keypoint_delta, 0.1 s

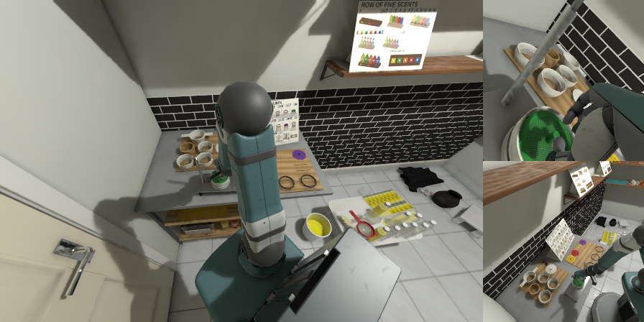R -112 679 509, -4 100 7, -35 -8 93, 13, tips 17 27 107, 17 67 108, 6 43 73. Base. Head -39 49. Camera 1598, 0 75 66, 100 0 0

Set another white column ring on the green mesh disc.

R500487500502500496498500504t500499500i500500500m500500500 B500500500
